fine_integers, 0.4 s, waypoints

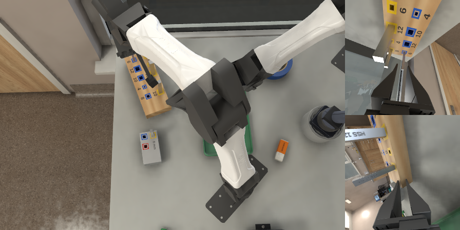R 363 250 35, 35 74 -58, -25 -52 -82, 17. L 531 233 92, 45 -21 -87, 43 90 0, 24. Camera 161 441 812, 21 -20 -96, -72 -69 -1
36265,24978,3485,-21451,4859,-2525,1681,53112,23306,9247,5809,25700,-1483,2409

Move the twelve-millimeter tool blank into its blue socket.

36244,24971,3479,-21468,4860,-2516,1599,52538,23394,14372,5747,25731,-1273,2386
